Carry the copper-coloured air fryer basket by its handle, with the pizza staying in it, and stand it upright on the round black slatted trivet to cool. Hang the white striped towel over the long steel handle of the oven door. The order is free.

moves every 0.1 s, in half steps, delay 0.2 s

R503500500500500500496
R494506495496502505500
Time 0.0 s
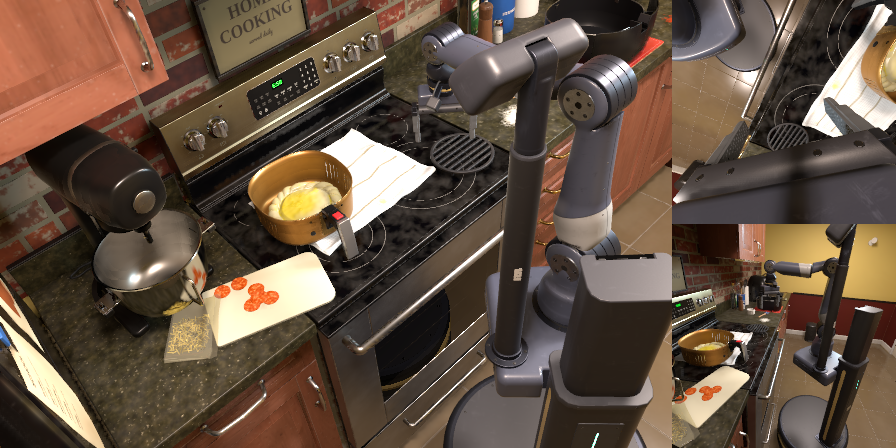C545 R532712523500600500400500508110e587647458

R480516487489504512494
R463528480481504519500
R451538476475506524494
R446542472473508527500
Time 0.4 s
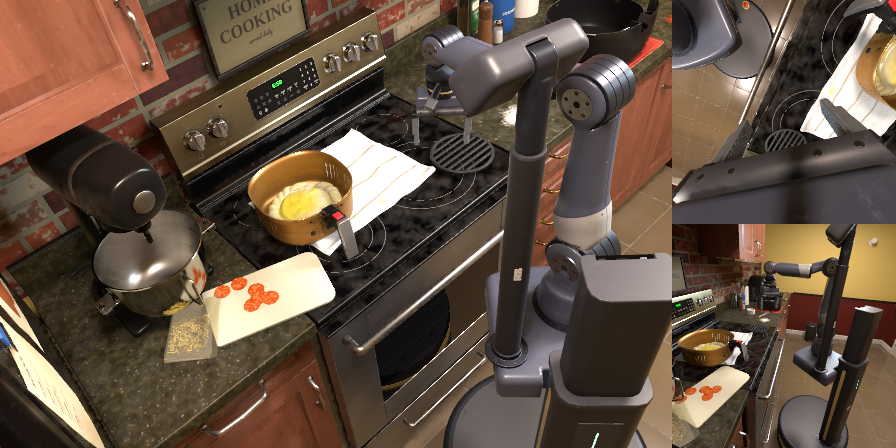C545 R529714521494600494401495510100e586647458

R446540472473508527495
R447540471473506527500
R446540472473506527494
R446540472473508527500
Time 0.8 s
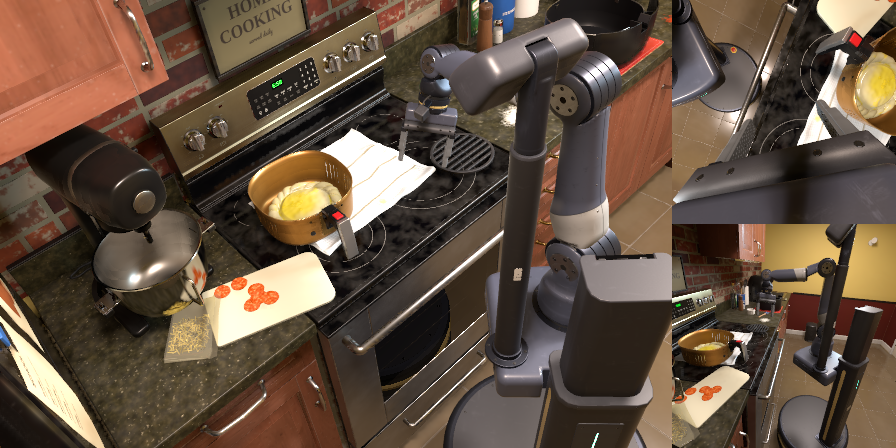C545 R516723515475594475404479518089e583648463

R446538472473508527494
R446536472473508527500
R447536474474506528494
R447536474474506528500
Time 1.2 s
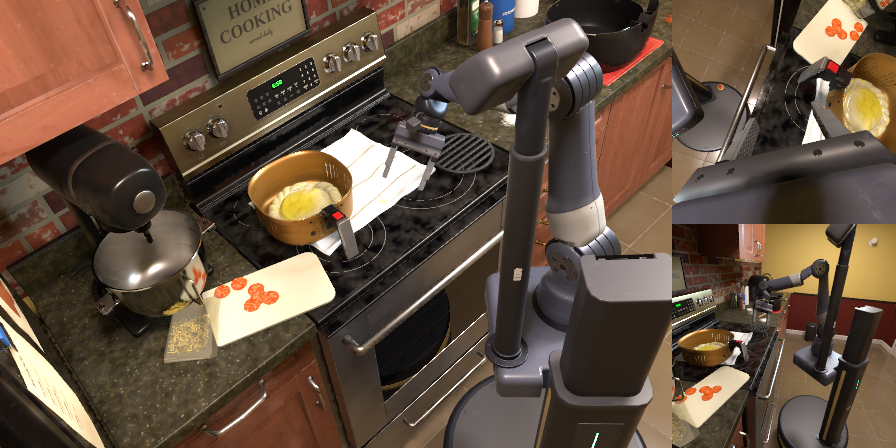C545 R504732509456580459411465529077e578649470

R447536474473508527495
R449534475473508527500
R449536478473508527500
R450536483473508527500
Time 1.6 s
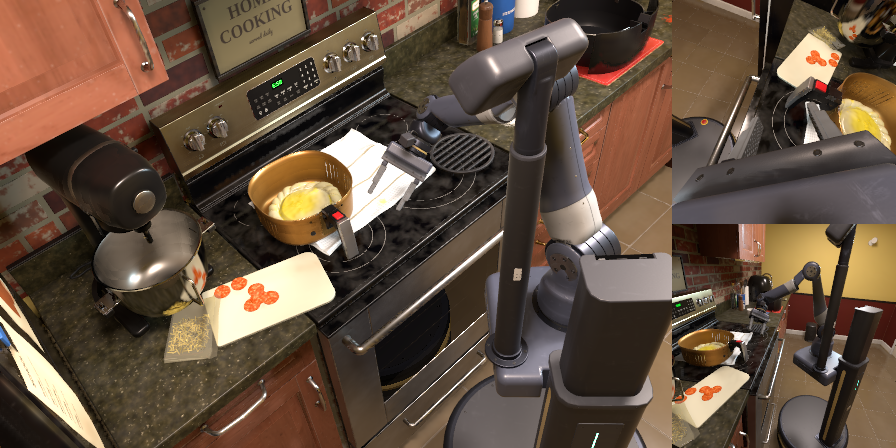C545 R492740504439560448421455542066e571653479

R453538493473506527500
R462534501477506525500
R471526506483506520497
R483516503489504512497
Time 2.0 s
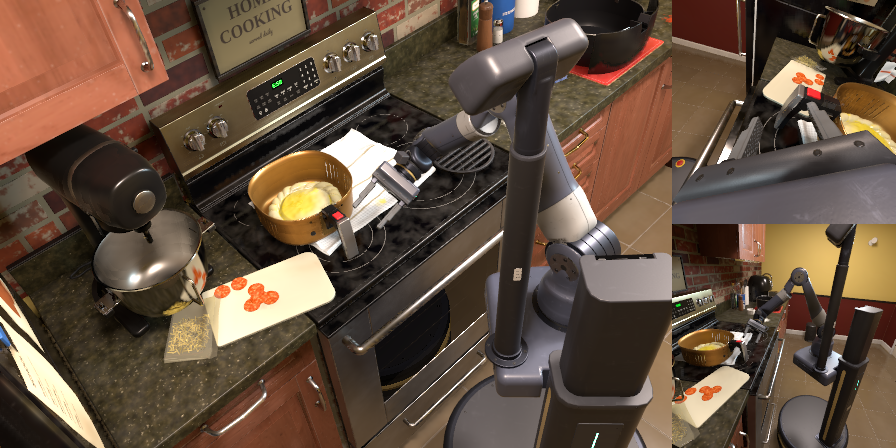C545 R481749501427535442433451555066e561662491

hold
hold
R503498500
hold
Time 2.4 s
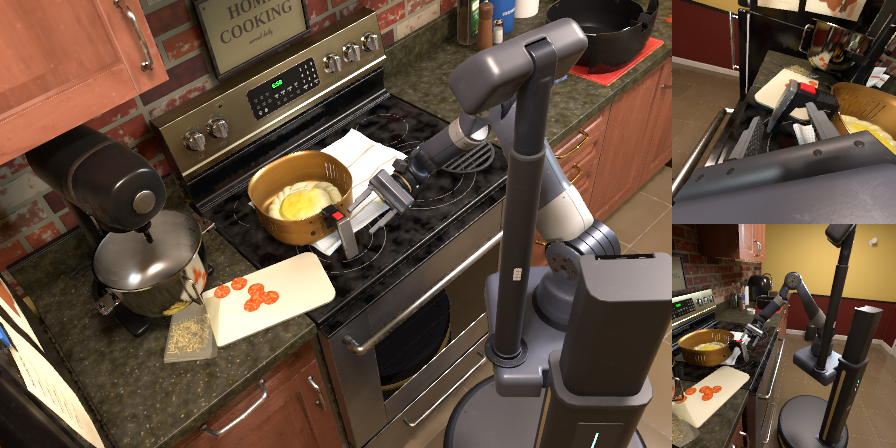C545 R478752502423526441438450560063e555668497

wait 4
R504496498
hold
hold
R500504497
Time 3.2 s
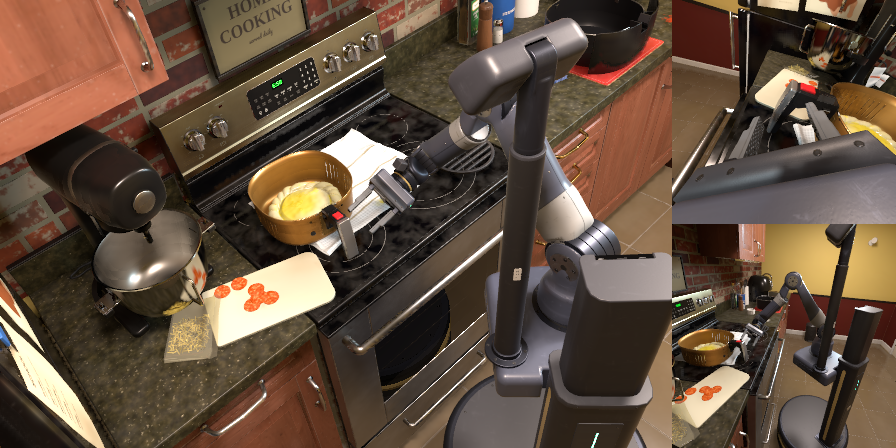C545 R478752502423526442438450560063e556668497

R494524491500498500500
R489542484499496502500
R481542479
R475528474500498500500
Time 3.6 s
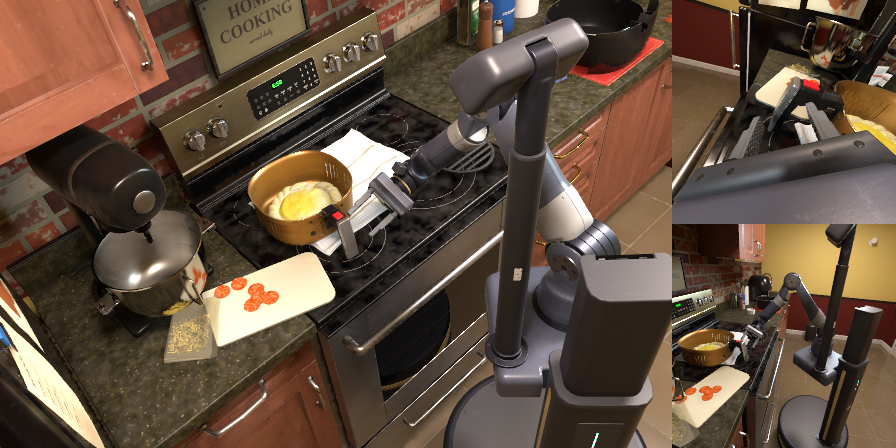C545 R477755501424526441437450560063e554669498

R470516473
R470514473
R470510473
R473508475
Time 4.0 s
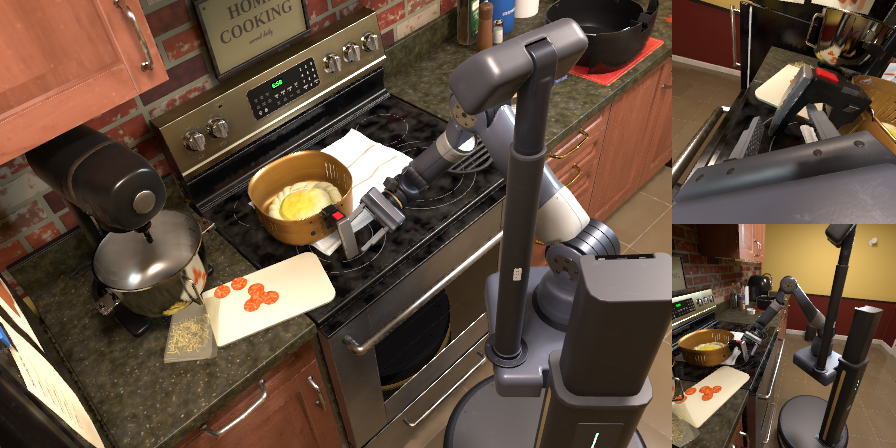C545 R471761495424525440436450559063e548674499

R485504487
hold
hold
R503498500502500501460
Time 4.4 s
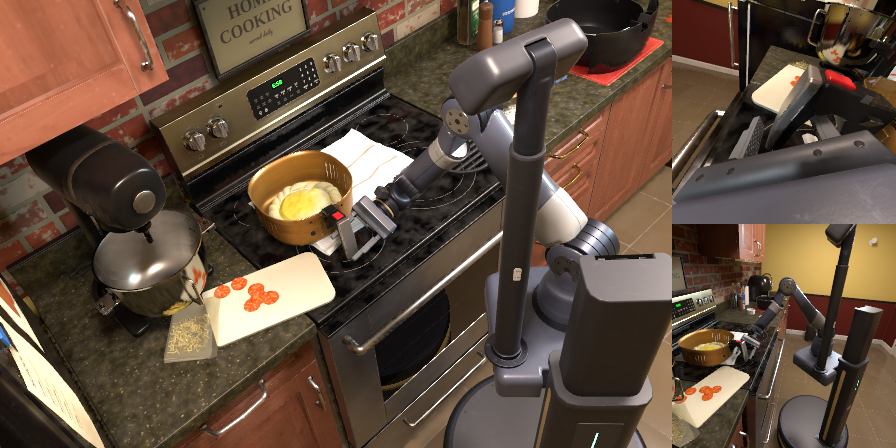C545 R466763492424526440436450559063e544675497

R503498500502500501460
R503498500500500500460
R502498497500500500460
R501496498502500501490
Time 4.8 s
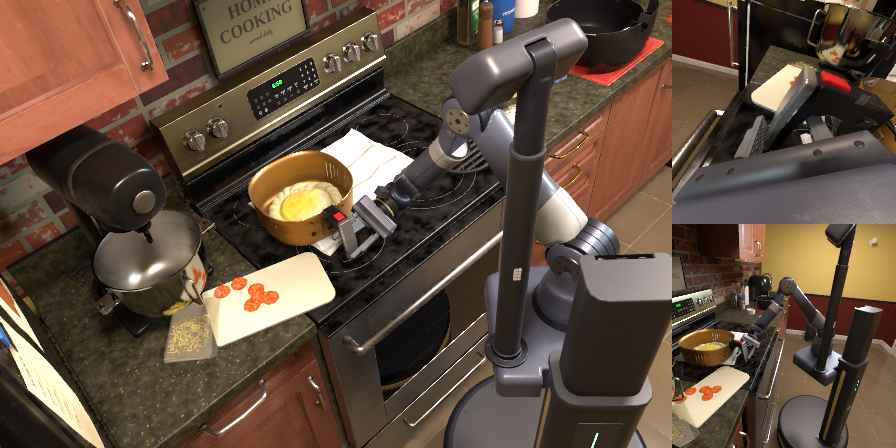C545 R466763492424526440436450559052e544675497

R501496498503498502490
R501498498505498504490
hold
hold
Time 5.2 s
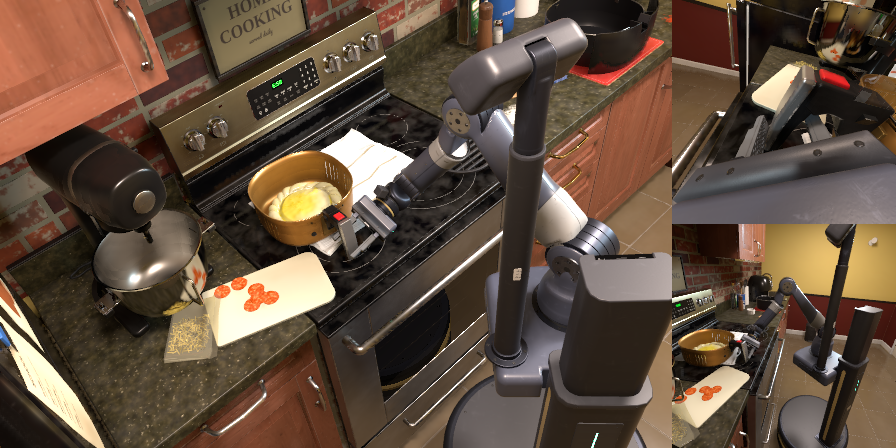C545 R466763492424526440436452560050e544675497

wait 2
R504482498506498505500
R507466500510498507500
R516452505
R524442511
R526440512
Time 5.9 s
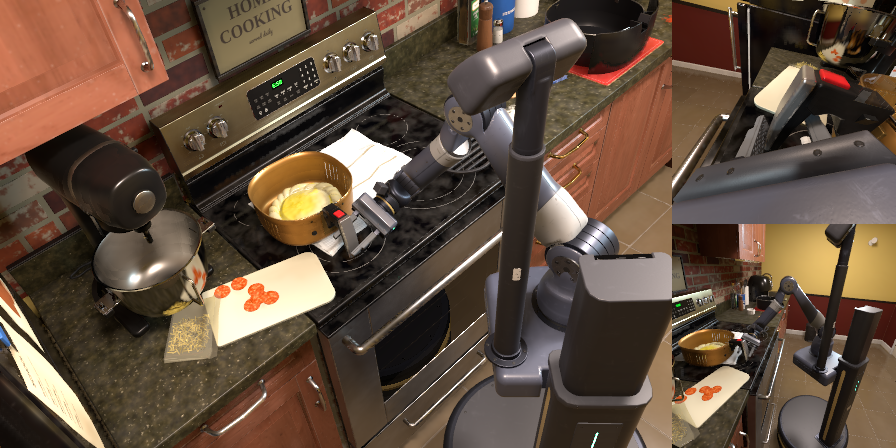C545 R467760492426526439434456561050e545674496

R523450509
R514470505
hold
hold
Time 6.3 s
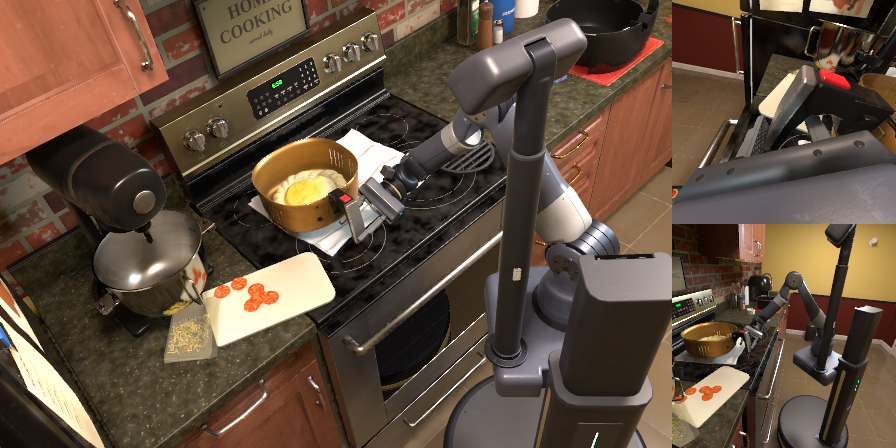C545 R472750494425526439434455561050e552667493

R518492509515502513500
R543492516515506513500
R567492527516510512500
R582492531516510512500
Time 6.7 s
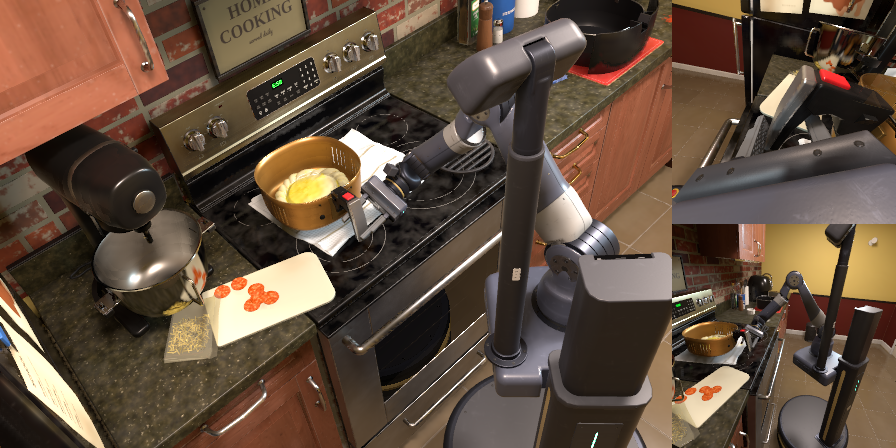C545 R475750495425526439435455561050e553666493

R591494535516508512500
R597494537517510510500
R599494538517510510500
R600494536517510510500
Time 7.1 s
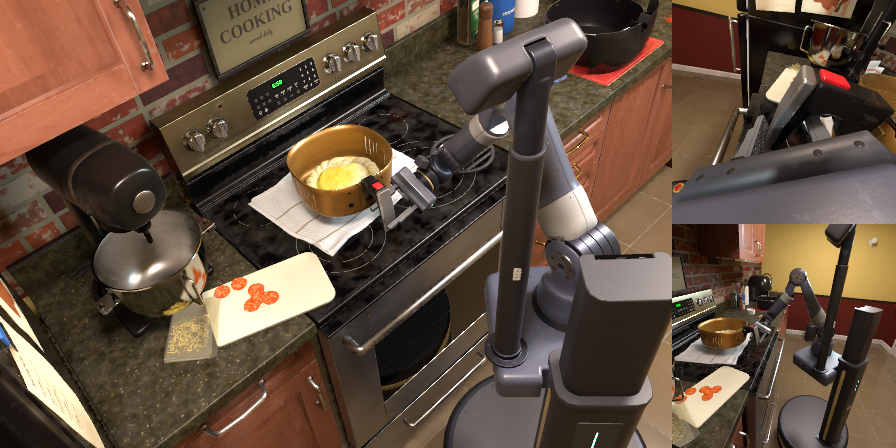C545 R493750502420526446441454566050e563663495

R598494535518510509500
R598494535518510509500
R595492536518510509500
R597494537518510509500
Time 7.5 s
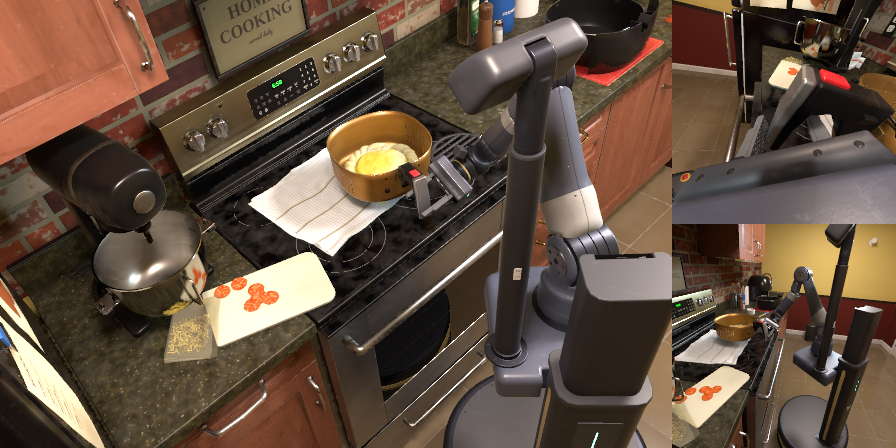C545 R514750510415527454447453571050e576660497

R597494537518510509500
R597494537518510509500
R600492536520510507500
R598494535520510507500
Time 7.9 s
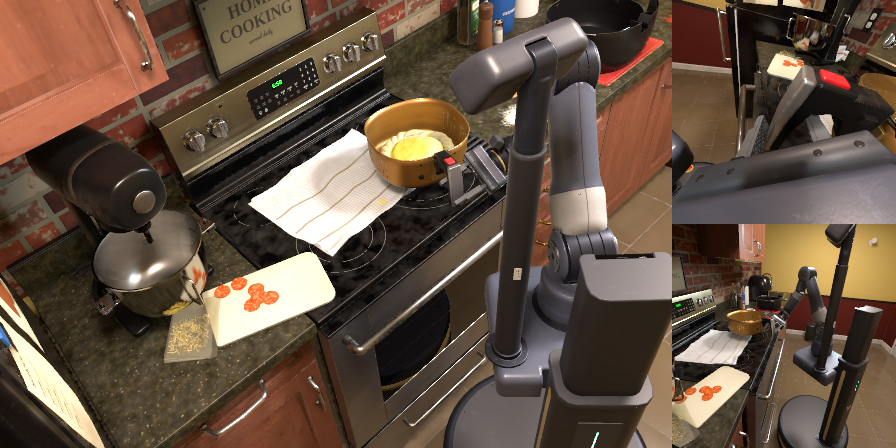C545 R535750518412527462453453575050e589660498

R591496532518508506500
R580500529518508506500
R551516518
R527530510518502506500
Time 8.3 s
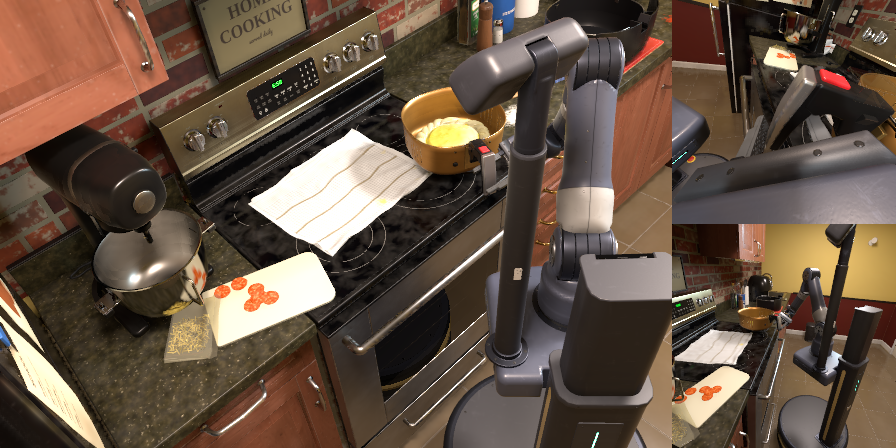C545 R556750526409527469459452578050e601661500

R509534502
R503526500515498506500
R501514498514500505500
R500502500512500504500
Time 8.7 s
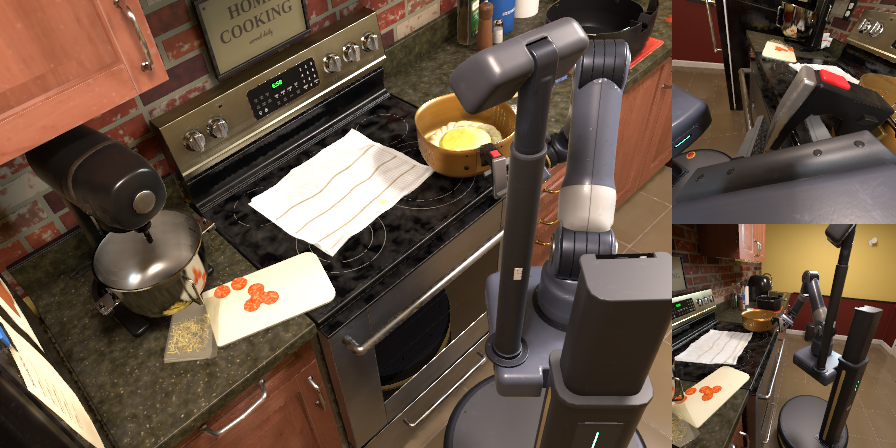C545 R561757527408527471461452579050e606665505

R501498498510500503500
R503500500512500504500
R503500500509500504500
R501500498505500504500
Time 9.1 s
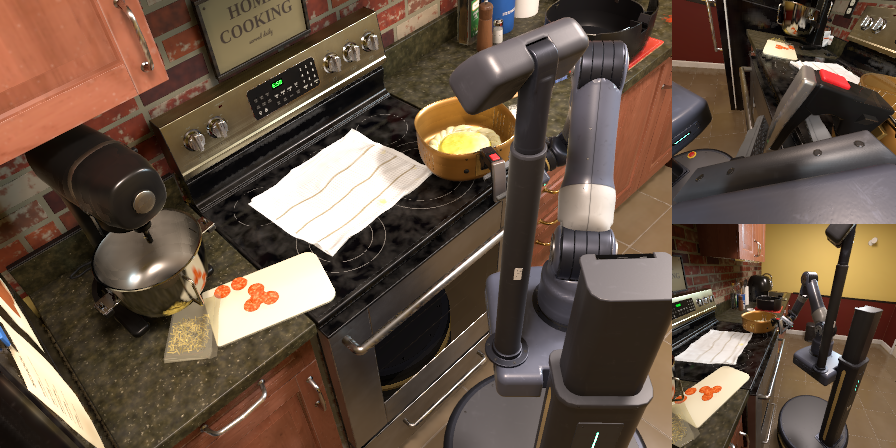C545 R561759527408527470461453579050e606667507

hold
hold
hold
R501494498504500501500
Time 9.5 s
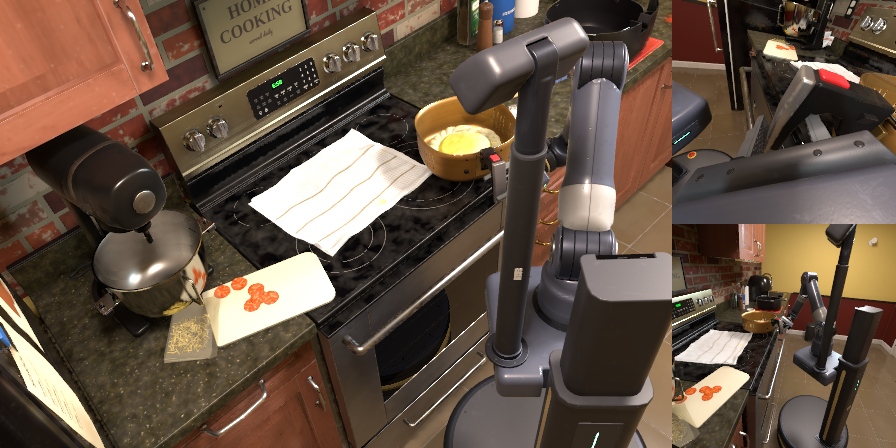C545 R561760527408527470460453579050e606668508

hold
hold
hold
R501494498504500501500
hold
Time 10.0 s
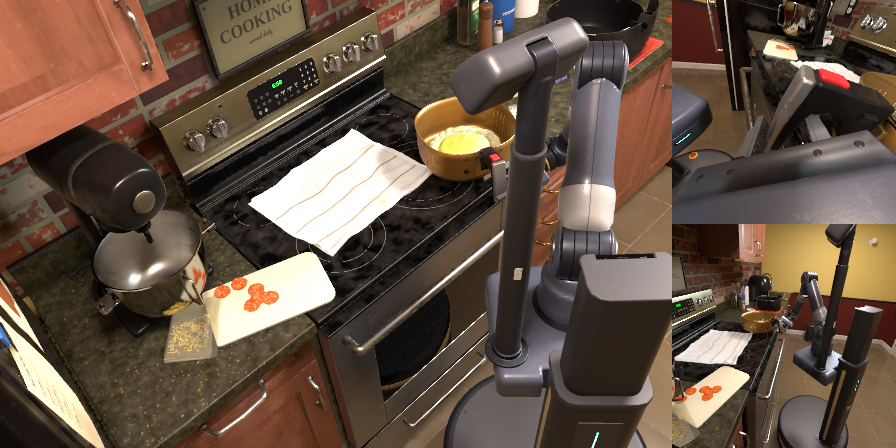C545 R561759527409527470460454579050e606667507

hold
hold
R501494498504500501500
hold
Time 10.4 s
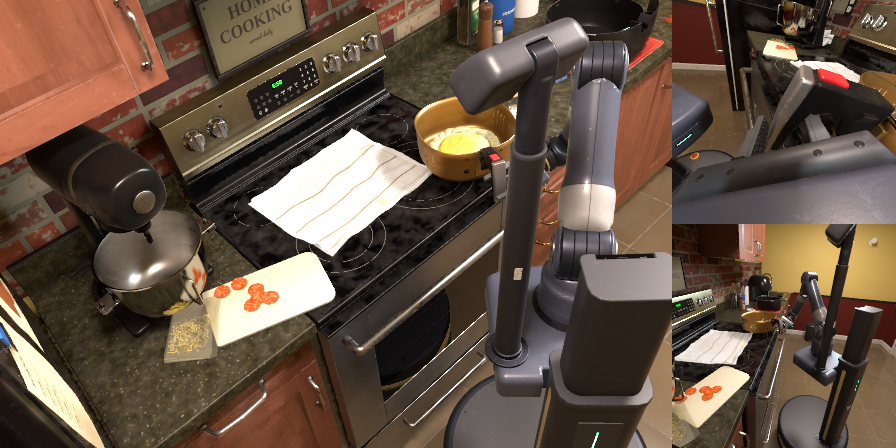C545 R561759527409527470460455580049e606667507

hold
hold
hold
R501500498502500501513
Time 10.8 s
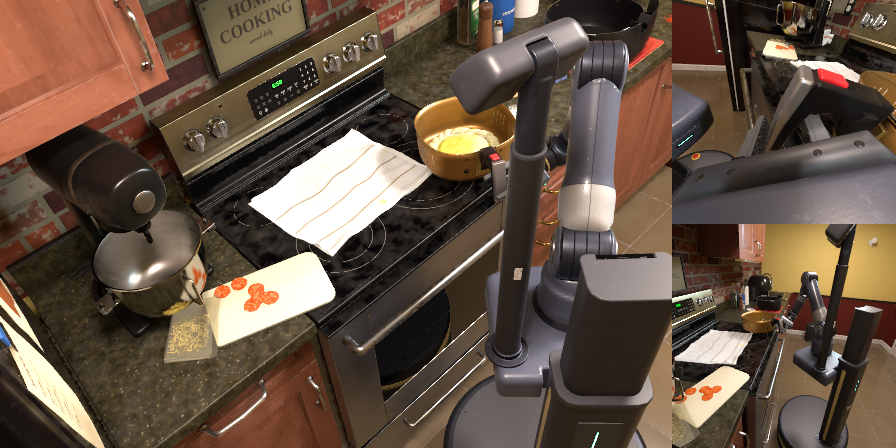C545 R561759527409527470460456580049e606667507

hold
hold
hold
R509500502504500501500
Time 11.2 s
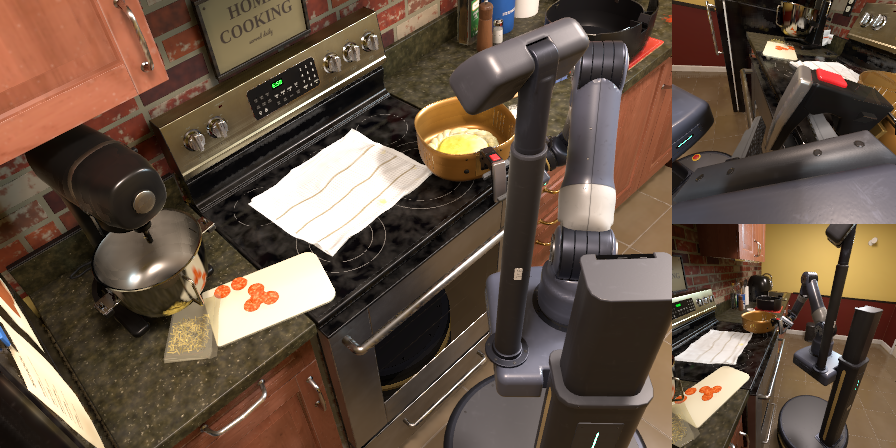C545 R561759527408527470461456581062e606667508

R525498506506500502500
R542492511
R553486516502500501500
R553484516
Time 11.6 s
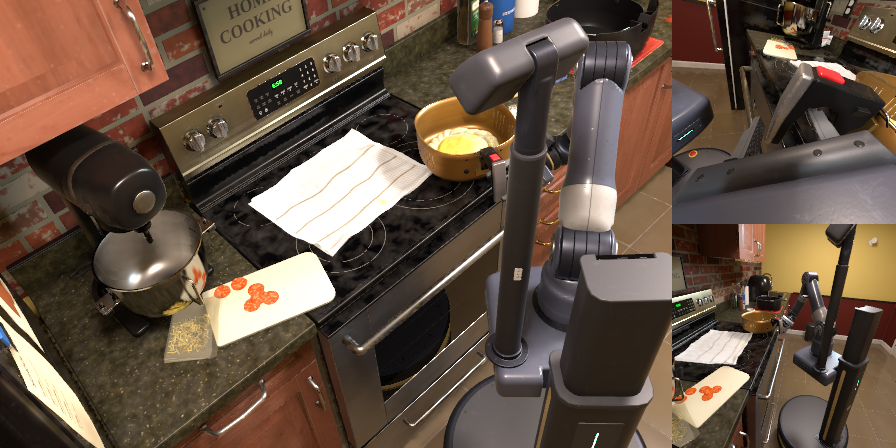C545 R565759529408527471461453579062e608667507

R543486512
R530490507
R513496502
hold
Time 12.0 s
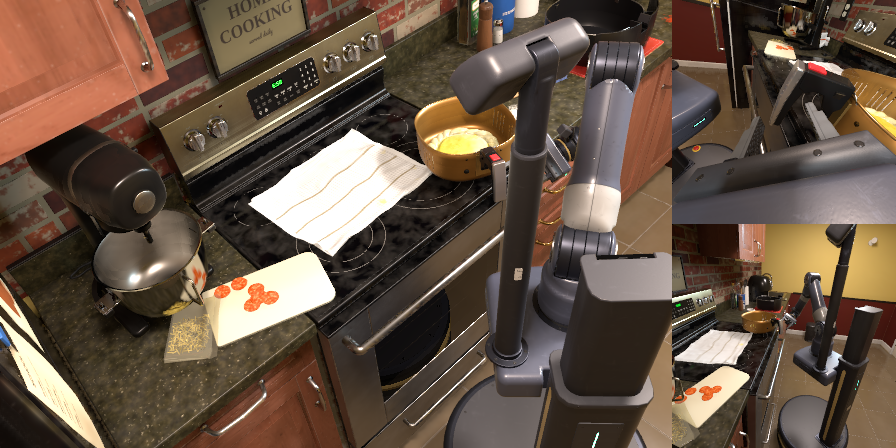C545 R575756532408527471461452579062e613668506

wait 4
R498500499
hold
hold
hold
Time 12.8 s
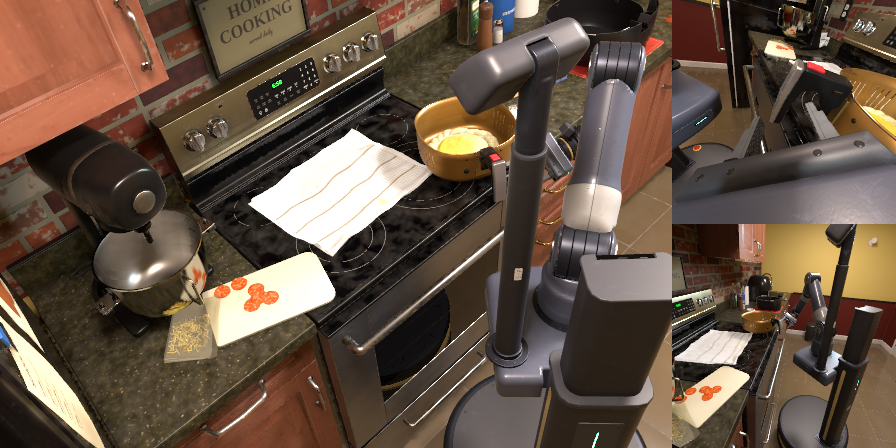C545 R576756532408527471461452579062e614668506

R502472494502500494500
R504442488502500487495
R506416482501498481500
R507404480502498477492
R505396479503500475500
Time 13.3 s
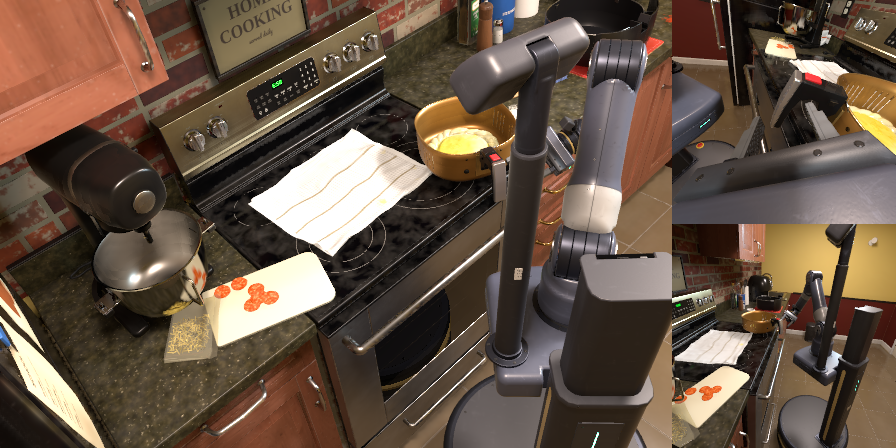C545 R576750531410531471459454579061e612663500

R497400478503500475497
R472416477503498472500
R443436476504498471500
R417472478503498472500
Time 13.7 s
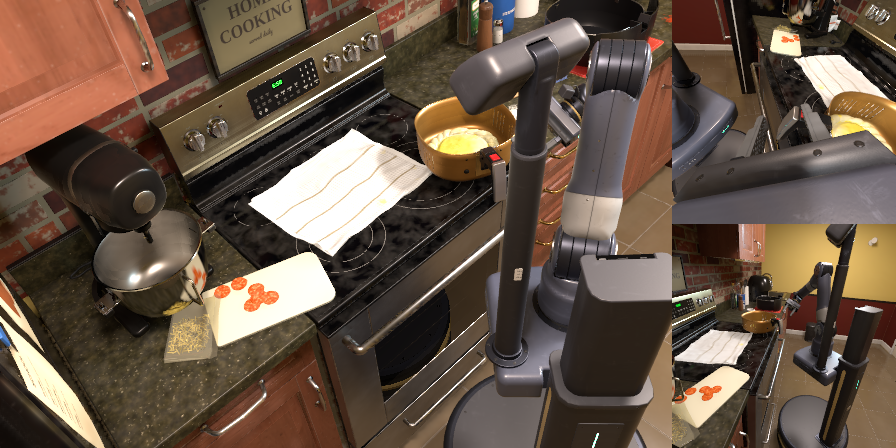C545 R577728527417548471450461577050e602651478

R403506483504500478500
R401526486503500482500
R398530487503500482500
R400532488503500482500
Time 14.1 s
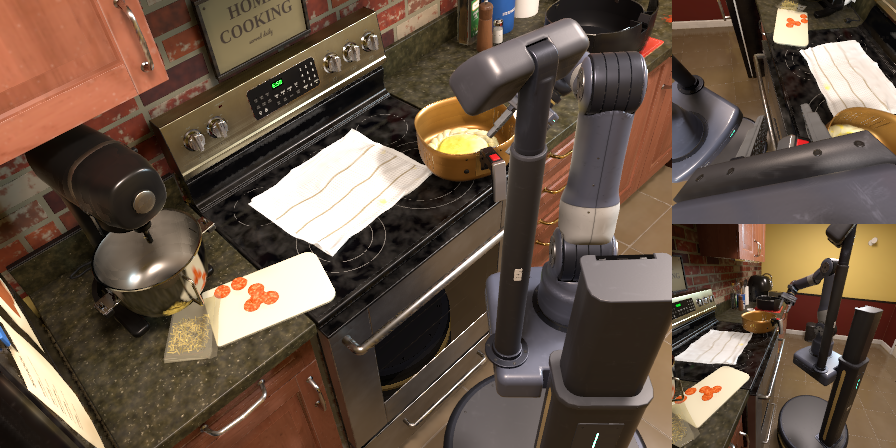C545 R560721523429565472442470576050e594647463

R398532487503500482500
R400532488502500484500
R401532489502500484500
R398534490503500482500
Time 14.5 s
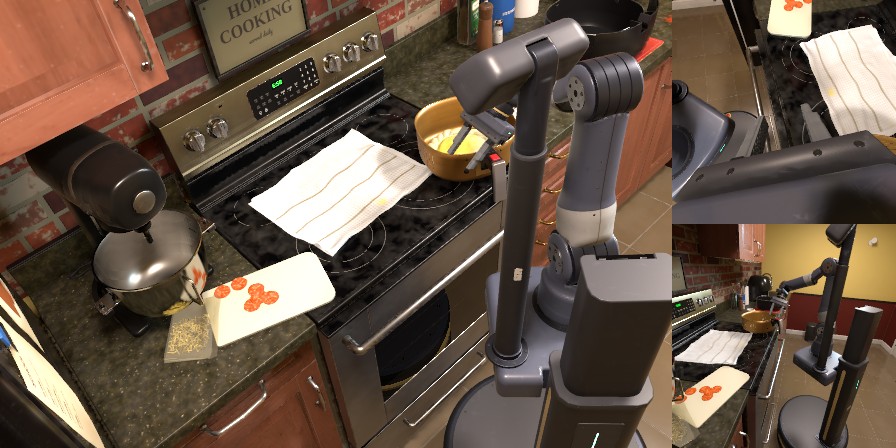C545 R537728520440575473438477575050e590647461

R398532490503500482500
R398532490502500484500
R398532490502500484500
R400532488503500482500
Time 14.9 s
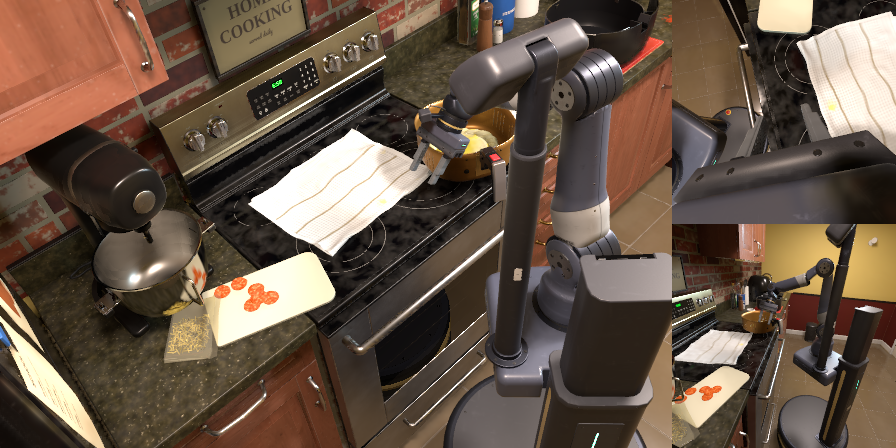C545 R515735517451583474435485574050e583648467

R400532488503500482500
R398532490503500482500
R400534488502500484500
R404542489502500487500
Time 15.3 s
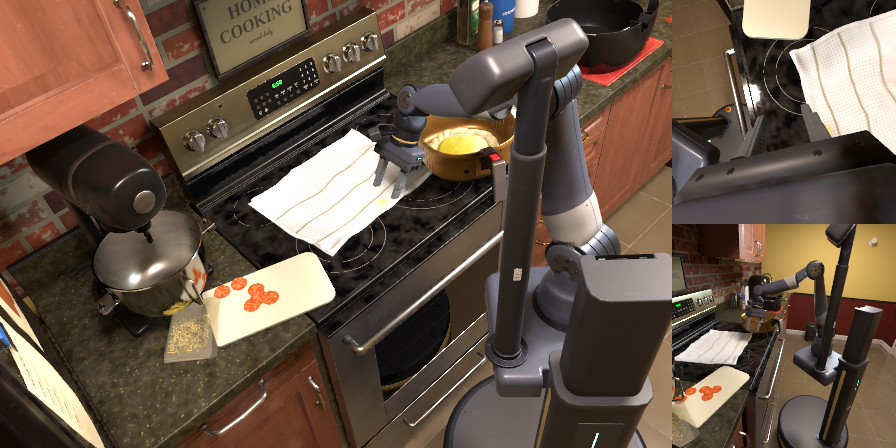C545 R492742514463590475433493574050e569652475

R408552490503500490500
R413564490500500493500
R423572490
R434576491
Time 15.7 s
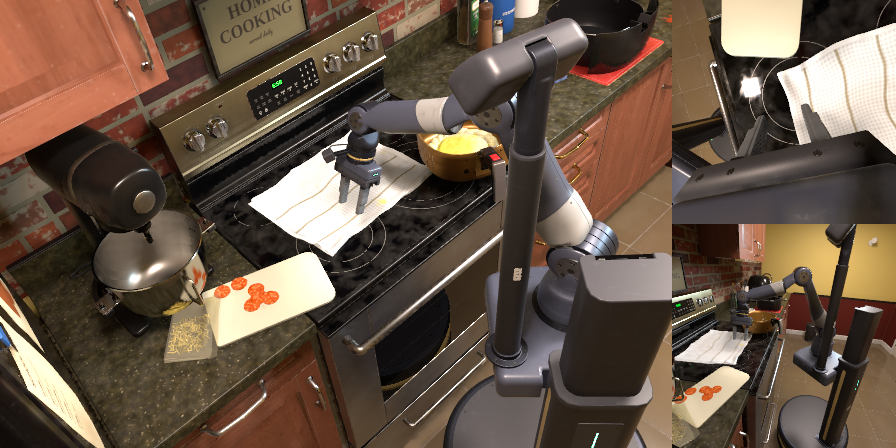C545 R470751512474594477432499574050e551662481

R445572494502500501500
R468560496
R490546500
R502526501
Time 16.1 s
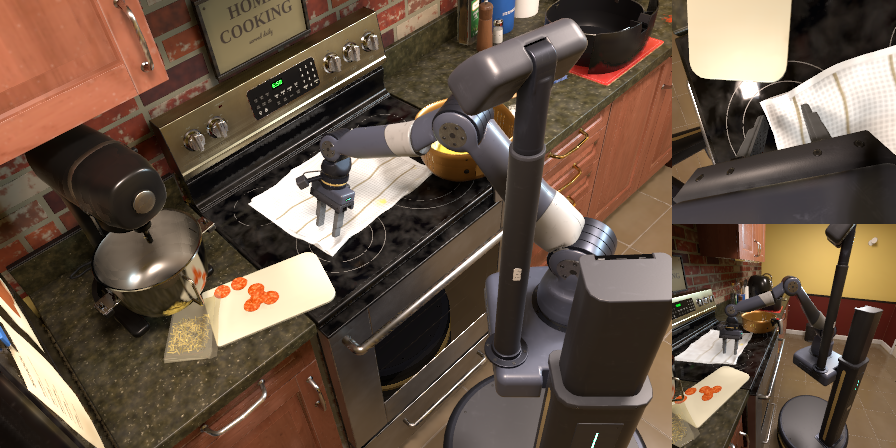C545 R455767510475594477432500574050e536674485

hold
R503500500
hold
hold
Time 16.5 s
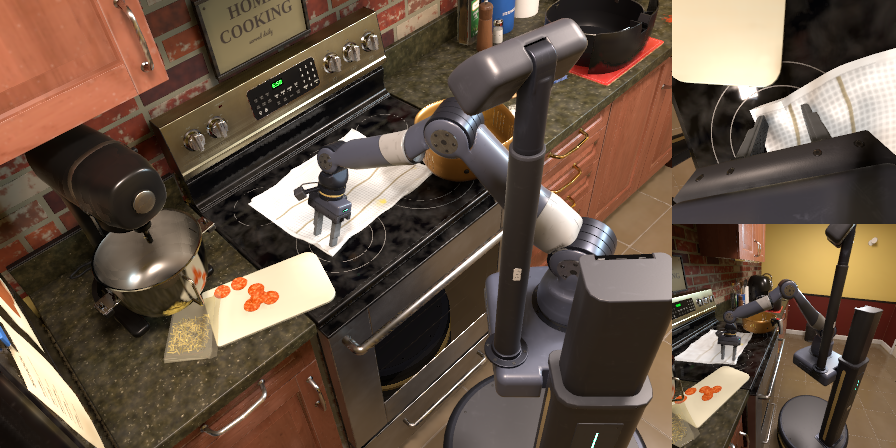C545 R453773510475594477433500574050e533677486

hold
hold
R503498500
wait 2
R503500500
R501502498
R501504498
R500504497
R501504498500500500483
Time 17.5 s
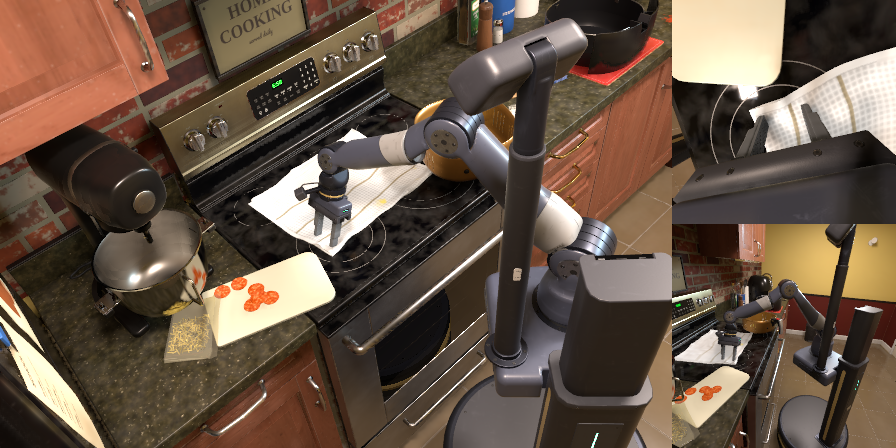C545 R454774510475594477433500574050e533677486

hold
R501500498
R500502497
R500504497
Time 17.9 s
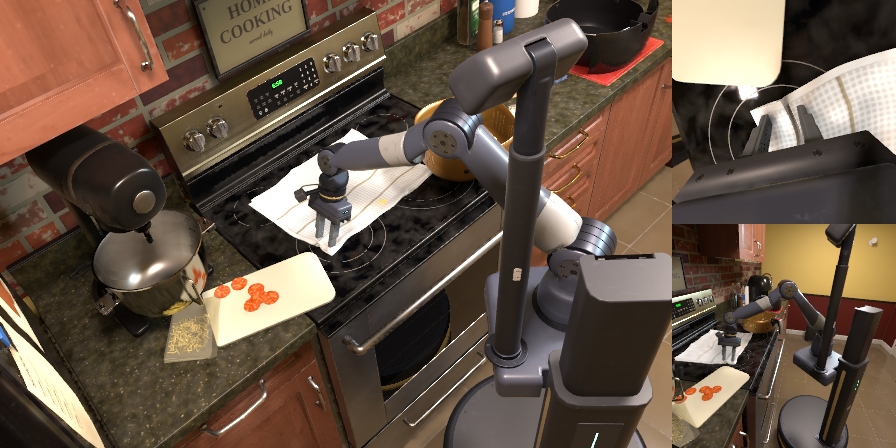C545 R453775510475594477433500574034e533678486

R501504498
R501504498500500500490
R501506498500500500490
R501506498500500500490
R501504498500500500490
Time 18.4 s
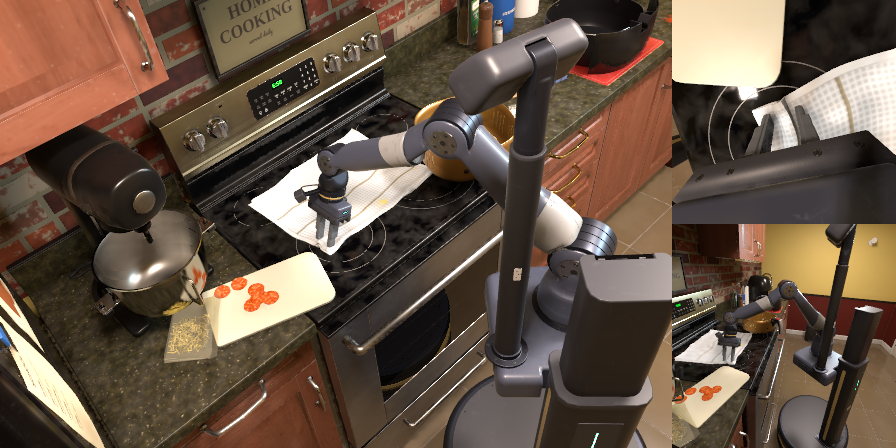C545 R453775510475594477433500574030e533678486

hold
hold
R501504498500500500493
R501506498500500500493
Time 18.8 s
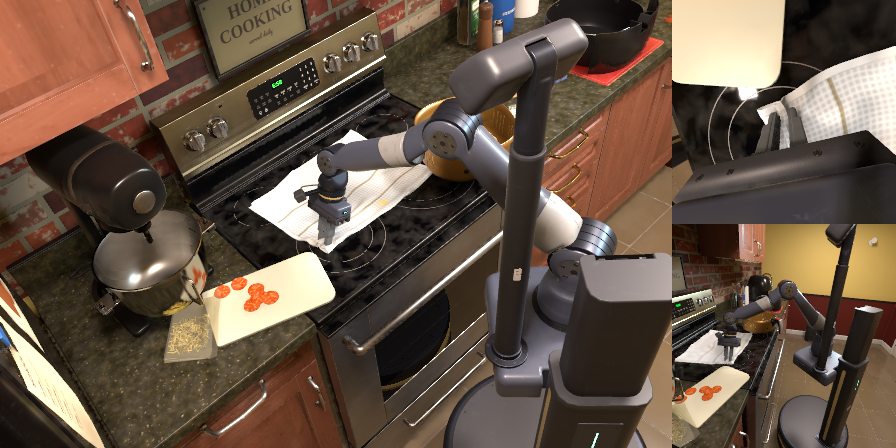C545 R453775510475594477433500574014e533678486

R504506498500500500495
R504504498500500500495
hold
hold
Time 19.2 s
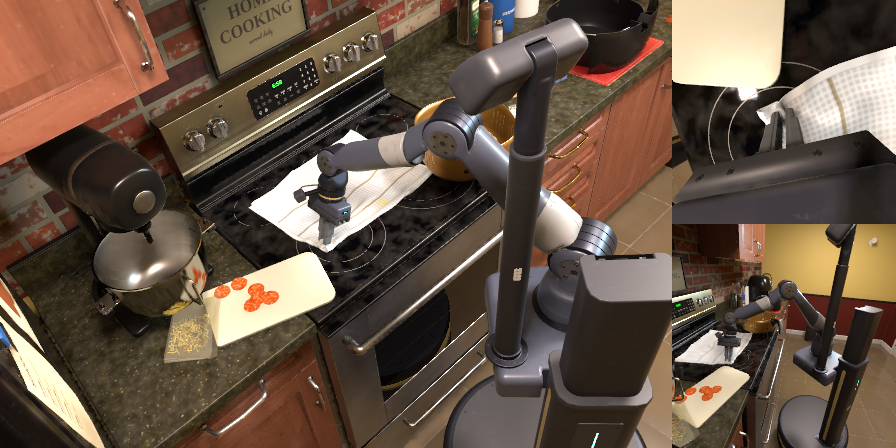C545 R453775510475594477433500574008e533678486

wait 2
R509482494503498500500
R517454490506494499500
R522424487510492500500
R526406485512490501500
R529396484512490501500
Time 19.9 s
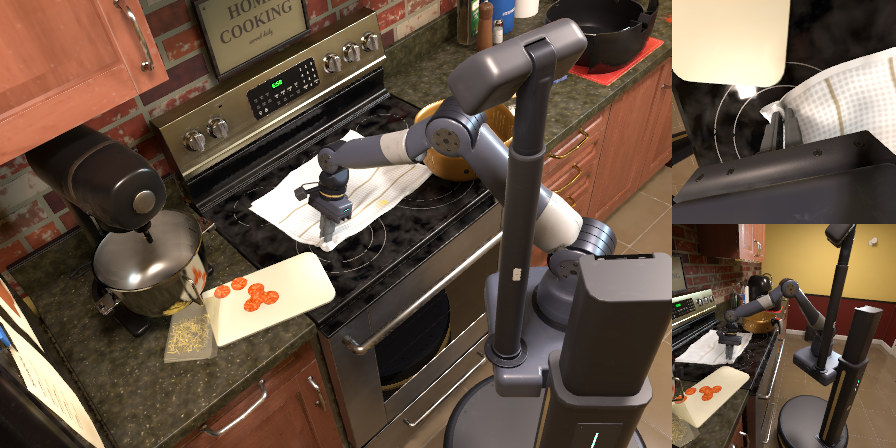C545 R454770509475594479431498573006e535675484

R531394485513490500500
R532396484513490500500
R531396481513488500500
R535396479513488500500
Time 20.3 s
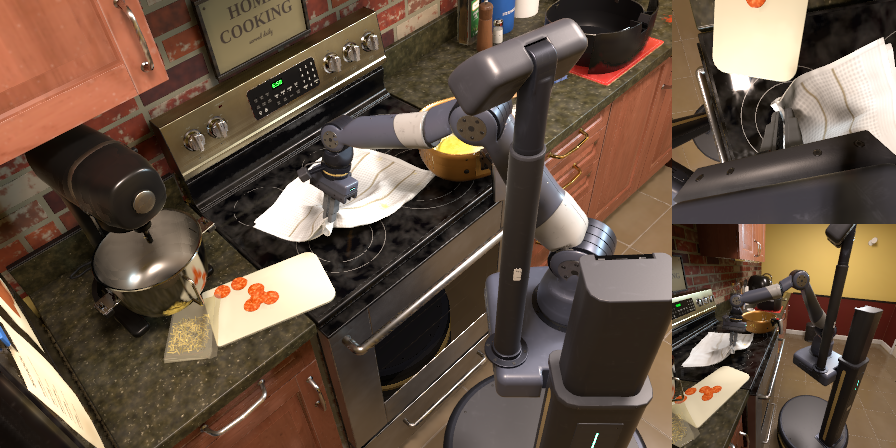C545 R460749506476596486426491567006e546663476

R538402479512490501500
R543402475510492500500
R547404470510492500500
R551406468510492500500
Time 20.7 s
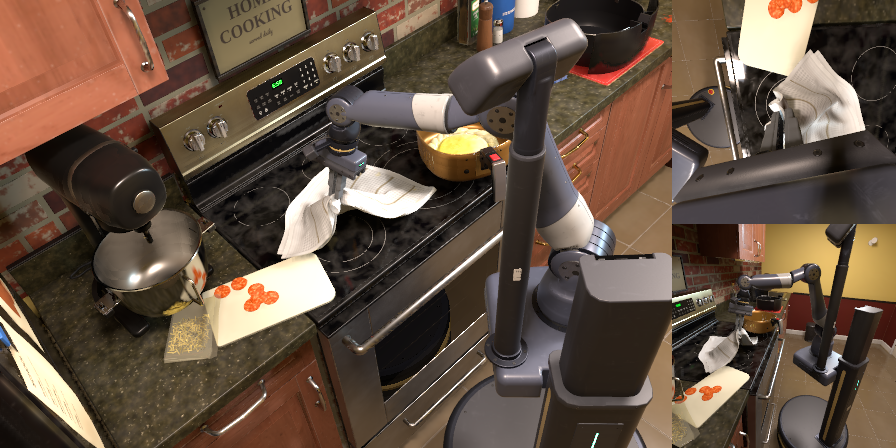C545 R467727501476597493421485559006e557655468

R557412467510492500500
R559414464508492499500
R560416462508492499500
R563416462507492500500
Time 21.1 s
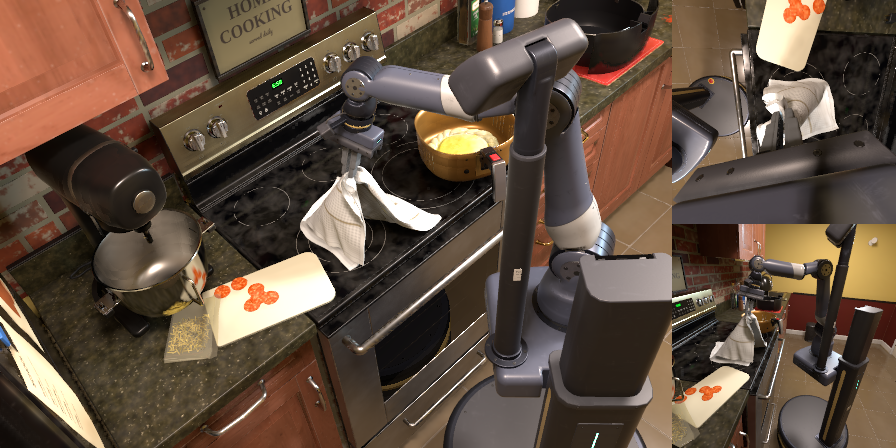C545 R478706495476597499418480553006e571649461

R564418460507492500500
R561420461507494500500
R556424464508494499500
R545440473506494499500
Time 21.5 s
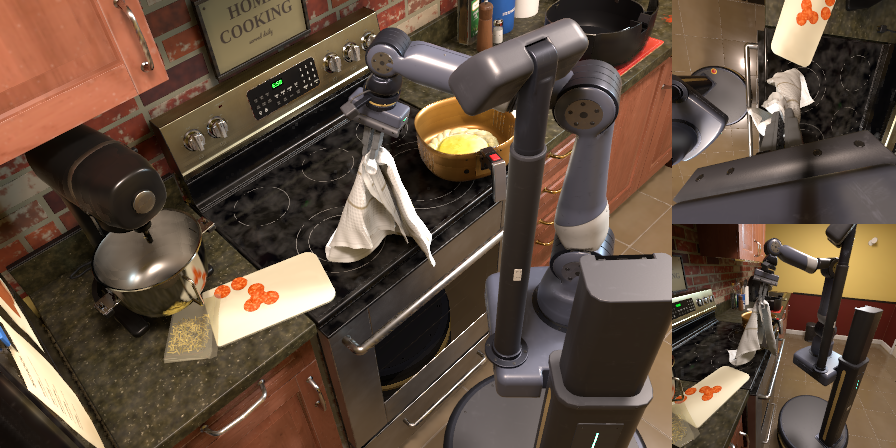C545 R491688486476597504415477547006e584647454

R533458482504496501500
R519480491
R507492498
hold
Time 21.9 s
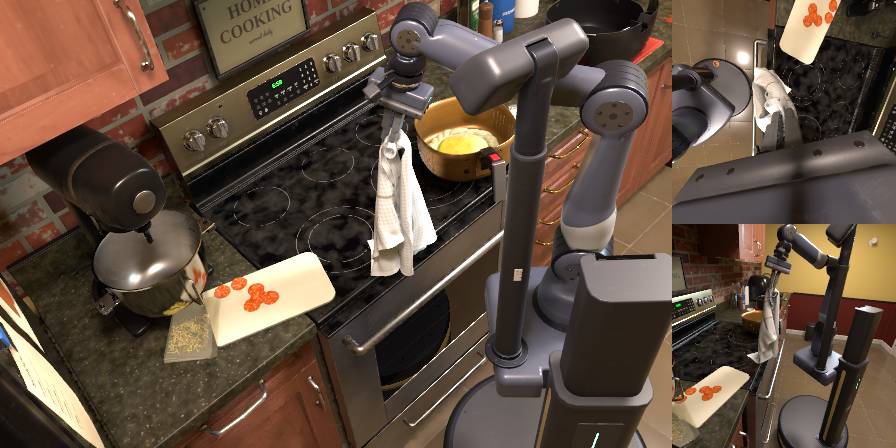C545 R501675480476597508413475542006e592646451

hold
hold
hold
hold
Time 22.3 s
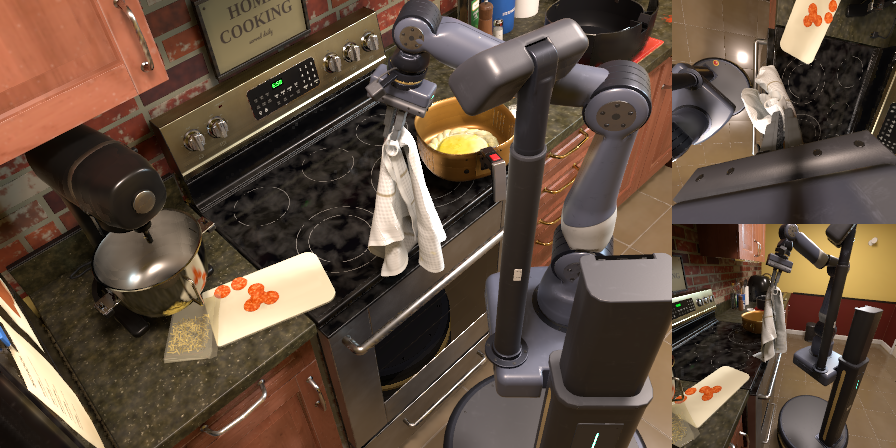C545 R501674480475597508413475542006e592646451

hold
hold
hold
hold
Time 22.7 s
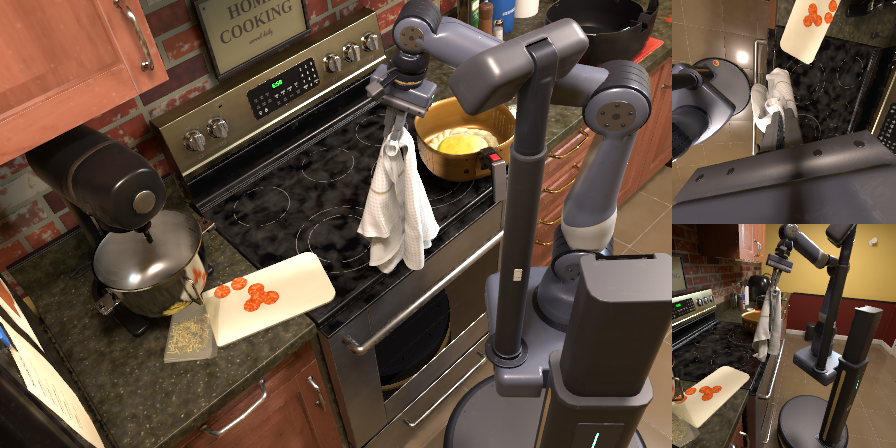C545 R501674480475597508413475542006e592646451

hold
hold
hold
hold
